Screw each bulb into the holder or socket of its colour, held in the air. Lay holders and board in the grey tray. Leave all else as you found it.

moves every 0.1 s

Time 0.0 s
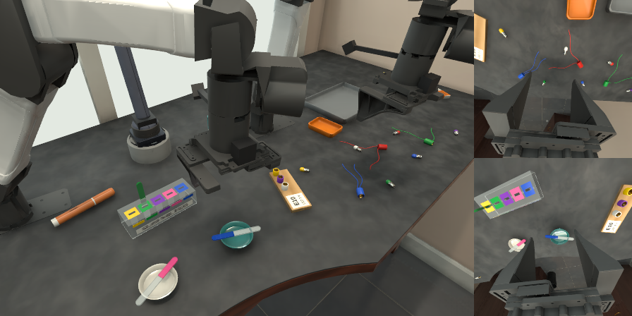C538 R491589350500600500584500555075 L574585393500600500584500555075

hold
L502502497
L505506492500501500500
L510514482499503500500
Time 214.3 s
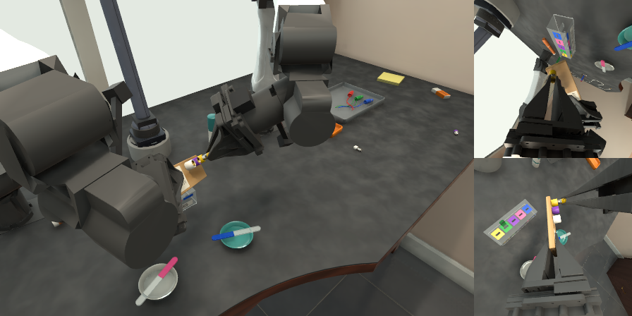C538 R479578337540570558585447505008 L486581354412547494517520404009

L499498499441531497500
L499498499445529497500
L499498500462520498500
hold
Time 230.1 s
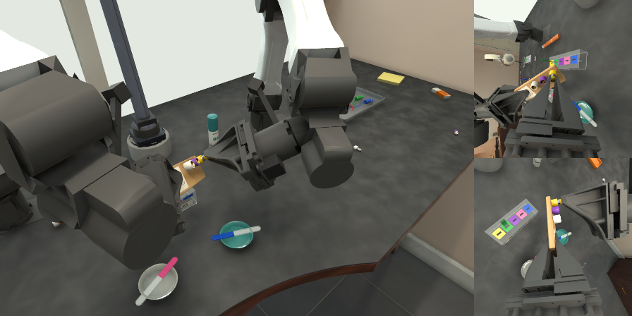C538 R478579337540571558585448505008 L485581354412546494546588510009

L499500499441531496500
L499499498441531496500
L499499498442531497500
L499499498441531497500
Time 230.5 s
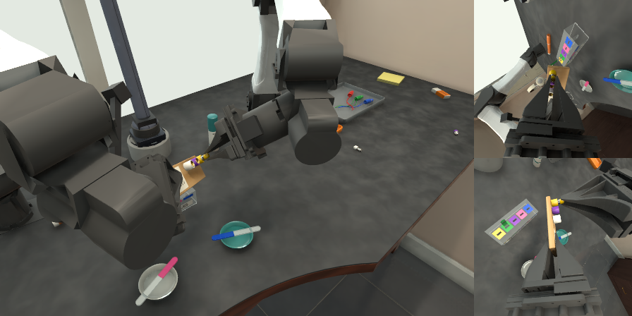C538 R478579337540571558585448505008 L485582354412547495537563431009

L499499498440531497500
L499498498441531497500
L499498499441530497500
L499498499440531497500
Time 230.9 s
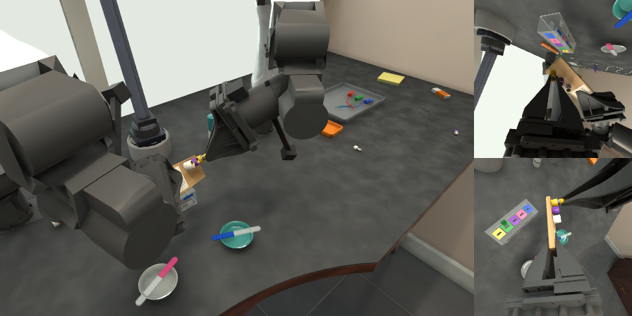C538 R478579337540571558585448505008 L485581354412547494502492400009

L499499499452525497500
L498499500473514499500
L499499500
L499499500
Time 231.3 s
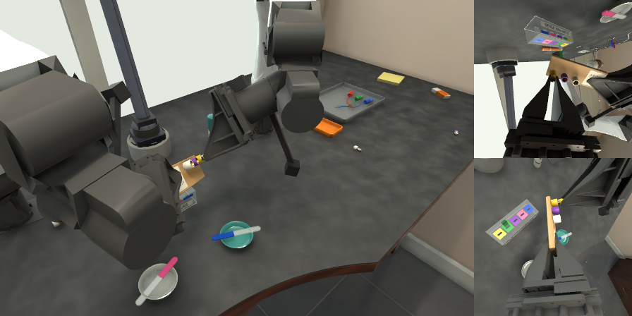C538 R478579337540571558585448505008 L485581353412547494485460409009

hold
L499499500500501501512
hold
hold
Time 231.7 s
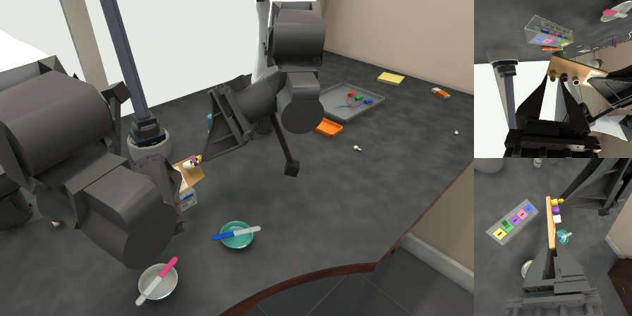C538 R478579337540571558585448505008 L485581353412546495484460410021

L500499500499500500500
L500499500511494501500
L499500500531484502500
L500500500548475503500
L499500501556471504500
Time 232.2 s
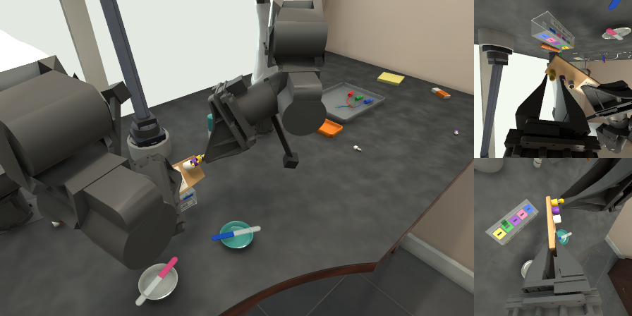C538 R478579337540571558585448505008 L485581353412546495502492400021

L499500502557470504500
L499500502558470504500
L499500502558470504500
L500499501558470504500
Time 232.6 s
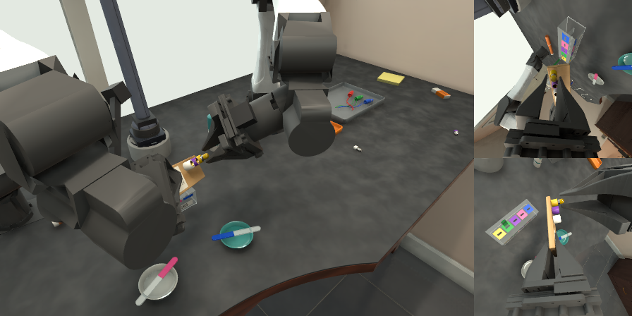C538 R478579337540571558585448505008 L485582354412546495536561430021

L500499500557470504500
L500499500557470504500
L500499500557470504500
L500500500557470504500
